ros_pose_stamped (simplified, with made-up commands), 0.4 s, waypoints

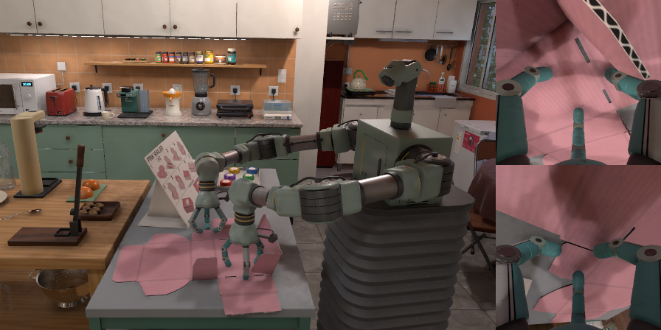R 611 -168 8, 1 25 -97, 4 97 25, 45, tips 0 -33 133, 26 15 132, -26 15 132. L 526 84 18, 0 -1 -100, 4 100 -1, 81, tips 0 49 147, 43 -23 146, -41 -23 147. Base. Camera 719 1150 693, -17 -93 -31, -98 18 2
right_pose: {position: {x: 0.6114, y: -0.1682, z: 0.0084}, orientation: {x: 0.020, y: 0.992, z: 0.128, w: 0.004}}
right_gripper: {position: 0.0455}
right_thumb: {thumb_x: 0.0000, thumb_y: -0.0327, thumb_z: 0.1331}
right_index: {index_x: 0.0258, index_y: 0.0152, index_z: 0.1323}
right_middle: {middle_x: -0.0255, middle_y: 0.0147, middle_z: 0.1323}
left_pose: {position: {x: 0.5261, y: 0.0837, z: 0.0175}, orientation: {x: 0.019, y: 1.000, z: -0.004, w: 0.002}}
left_gripper: {position: 0.0807}
left_thumb: {thumb_x: 0.0000, thumb_y: 0.0488, thumb_z: 0.1470}
left_index: {index_x: 0.0428, index_y: -0.0234, index_z: 0.1465}
left_middle: {middle_x: -0.0413, middle_y: -0.0233, middle_z: 0.1468}
base: {forward: 0.0000, left: 0.0000, turn_left: 0.000}

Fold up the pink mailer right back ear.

right_pose: {position: {x: 0.6116, y: -0.1647, z: 0.0244}, orientation: {x: 0.017, y: 0.979, z: 0.201, w: 0.005}}
right_gripper: {position: 0.0436}
right_thumb: {thumb_x: 0.0000, thumb_y: -0.0281, thumb_z: 0.1331}
right_index: {index_x: 0.0260, index_y: 0.0154, index_z: 0.1325}
right_middle: {middle_x: -0.0258, middle_y: 0.0148, middle_z: 0.1324}
left_pose: {position: {x: 0.5253, y: 0.0840, z: 0.0050}, orientation: {x: 0.019, y: 1.000, z: 0.000, w: 0.000}}
left_gripper: {position: 0.0833}
left_thumb: {thumb_x: 0.0000, thumb_y: 0.0487, thumb_z: 0.1465}
left_index: {index_x: 0.0398, index_y: -0.0274, index_z: 0.1475}
left_middle: {middle_x: -0.0453, middle_y: -0.0273, middle_z: 0.1468}
base: {forward: 0.0001, left: -0.0001, turn_left: 0.000}
